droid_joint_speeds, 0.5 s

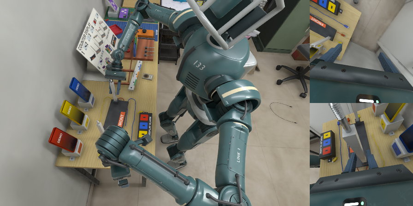R joints 77 62 -110 106 -56 21 118, 447 -161 91, 26 72 -65, 94 -34 0, 30. L joints 100 60 -84 102 98 -104 43, 444 306 313, -1 1 -100, 0 100 1, 110. Torso joints 465. Base. Camera 409 456 906, -18 -51 -84, -97 24 6

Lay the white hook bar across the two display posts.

[0.06, 0.21, 0.06, 0.09, 0.05, 0.19, -0.12, 0.72, 0.00, 0.00, 0.00, 0.00, 0.00, 0.00, 0.00, 0.00, 0.000, 0.000, 0.000, 0.000]
